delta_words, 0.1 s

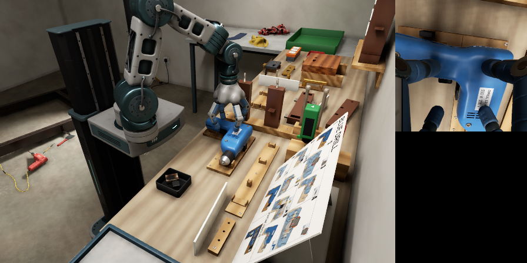R 102 526 859, 4 100 -3, 38 -4 -92, 80, tips 0 -50 157, 50 0 157, 0 50 157, -49 0 157. Base. Camera 624, -2 55 83, 100 3 0

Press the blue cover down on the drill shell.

R right 1 down 5 tipaway 0 open 1t500500501i500500500m500500500r500500500 B500500500
